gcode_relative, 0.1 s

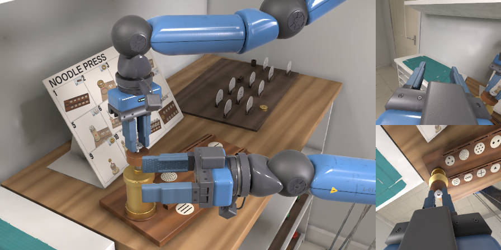R 613 143 205, 1 0 -100, -66 -75 0, 21. L 532 336 270, 96 26 0, 26 -96 0, 63. Base. Camera 384 842 670, 15 -85 -50, -98 -18 1

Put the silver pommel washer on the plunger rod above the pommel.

T1 G91 G1 X-0.1 Y0.2 Z-2.6 A0.0 B0.0 C0.0 S9.8
